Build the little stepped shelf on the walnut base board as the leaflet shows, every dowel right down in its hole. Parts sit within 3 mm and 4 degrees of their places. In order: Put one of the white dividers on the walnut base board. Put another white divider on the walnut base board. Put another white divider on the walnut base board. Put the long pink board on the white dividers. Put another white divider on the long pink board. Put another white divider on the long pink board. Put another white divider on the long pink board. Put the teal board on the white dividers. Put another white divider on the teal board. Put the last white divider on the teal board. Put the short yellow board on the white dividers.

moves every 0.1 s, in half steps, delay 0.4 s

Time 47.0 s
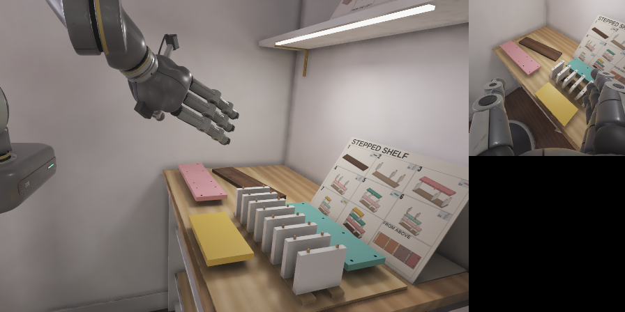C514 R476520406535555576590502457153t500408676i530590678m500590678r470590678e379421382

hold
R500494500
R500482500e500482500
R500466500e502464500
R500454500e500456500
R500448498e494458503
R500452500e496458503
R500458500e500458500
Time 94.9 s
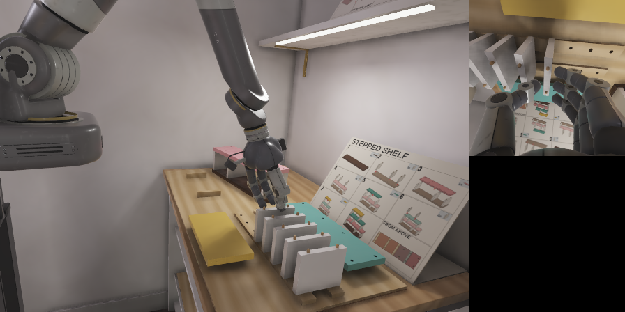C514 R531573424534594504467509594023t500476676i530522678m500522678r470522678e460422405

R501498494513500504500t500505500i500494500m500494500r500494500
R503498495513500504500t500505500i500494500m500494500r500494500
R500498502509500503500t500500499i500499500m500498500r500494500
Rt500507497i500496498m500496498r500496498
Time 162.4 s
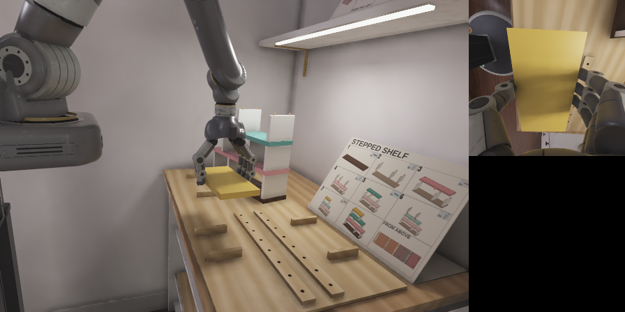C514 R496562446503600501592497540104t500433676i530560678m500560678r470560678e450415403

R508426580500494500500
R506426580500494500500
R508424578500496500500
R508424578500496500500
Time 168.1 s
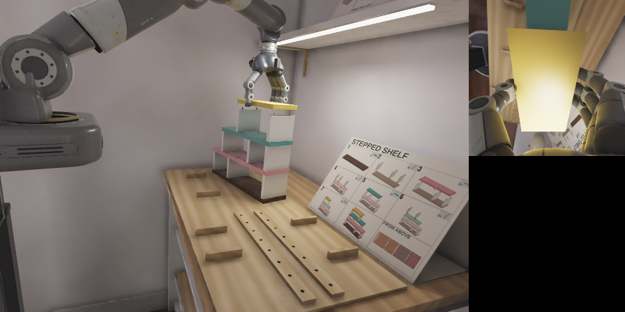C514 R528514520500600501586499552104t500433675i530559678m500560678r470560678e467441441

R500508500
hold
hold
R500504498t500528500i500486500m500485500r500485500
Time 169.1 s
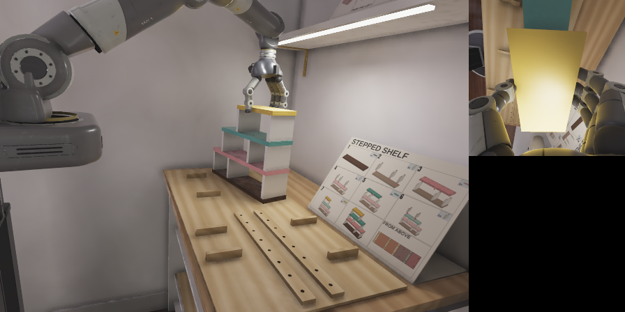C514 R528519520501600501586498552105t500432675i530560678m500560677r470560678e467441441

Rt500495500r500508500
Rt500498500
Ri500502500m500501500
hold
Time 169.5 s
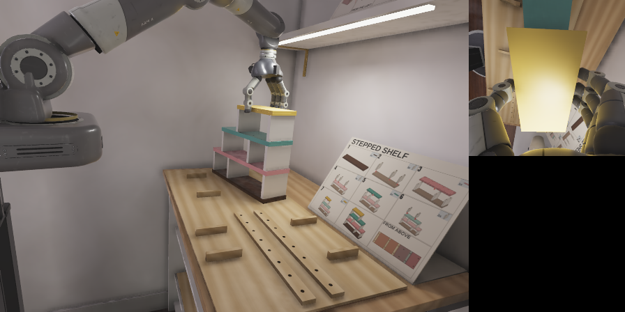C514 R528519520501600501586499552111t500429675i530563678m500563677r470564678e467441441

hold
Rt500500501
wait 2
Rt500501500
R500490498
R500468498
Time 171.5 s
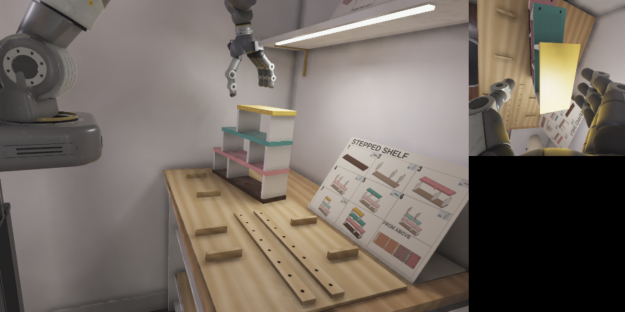C514 R513500515520596519583473549122t500427676i530572678m500571678r470571678e447416420

hold
hold
hold
hold
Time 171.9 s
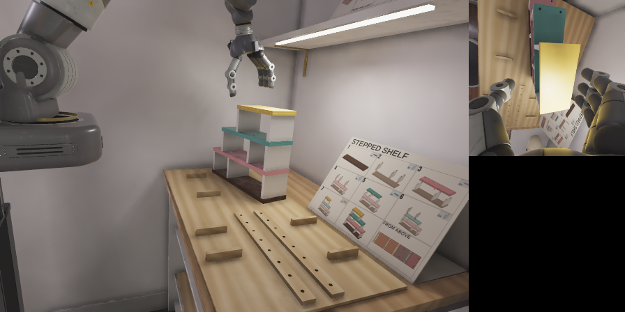C514 R513500515520596519583473549122t500427676i530572678m500571678r470571678e448416420

hold
hold
hold
hold
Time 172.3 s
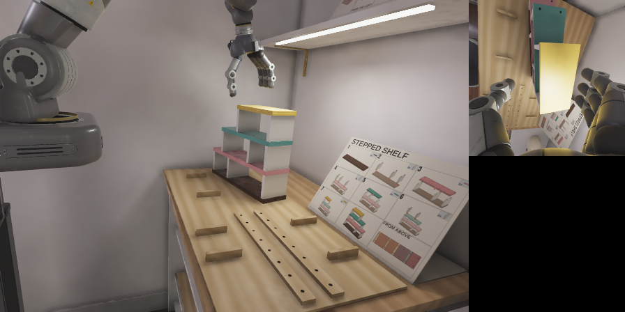C514 R513500515520596519583474549122t500427676i530572678m500571678r470571678e448416420

hold
hold
hold
hold
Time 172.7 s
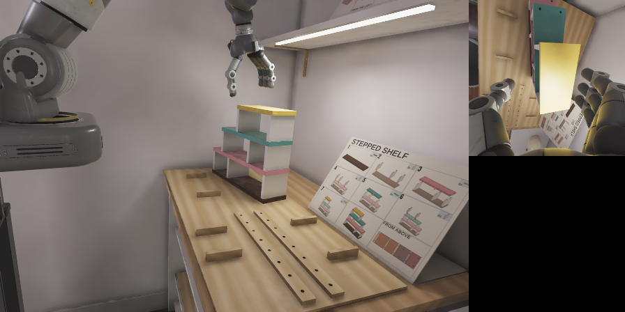C514 R513500515520596519583474549122t500427676i530572678m500571678r470571678e448416420

done
